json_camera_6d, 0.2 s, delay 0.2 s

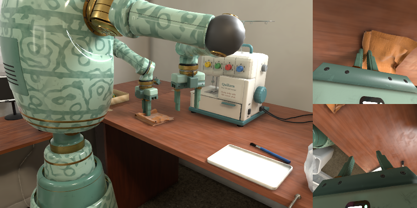R 112 7 931, 1 95 30, 94 -12 33, 66. L -45 41 1182, 2 96 28, 65 20 -73, 13. Base. Camera 416, 0 -95 -31
{"right": {"position": [0.112, 0.007, 0.931], "rotation": [-0.353, -0.282, 0.892, 0.936, -0.115, 0.334], "gripper": 0.066}, "left": {"position": [-0.045, 0.041, 1.182], "rotation": [0.760, -0.194, 0.620, 0.649, 0.202, -0.733], "gripper": 0.013}, "base": [0.000, 0.000, 0.000]}

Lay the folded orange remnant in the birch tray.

{"right": {"position": [0.113, 0.007, 0.931], "rotation": [-0.353, -0.282, 0.892, 0.936, -0.115, 0.334], "gripper": 0.066}, "left": {"position": [-0.043, 0.043, 1.179], "rotation": [0.760, -0.193, 0.620, 0.649, 0.204, -0.733], "gripper": 0.009}, "base": [0.000, 0.000, 0.000]}
